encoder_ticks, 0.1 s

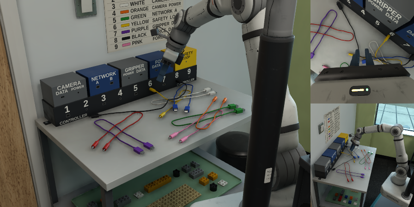R joints -6 17 97 25 55 -70, 606 131 132, 19 36 -91, 90 -44 1, 16. Torso joints 287. Camera -541 491 574, 87 -26 -42, -29 -96 -2
1983,2239,3149,2327,2676,1249,16,287

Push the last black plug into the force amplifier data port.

1930,2270,3144,2338,2676,1184,16,287
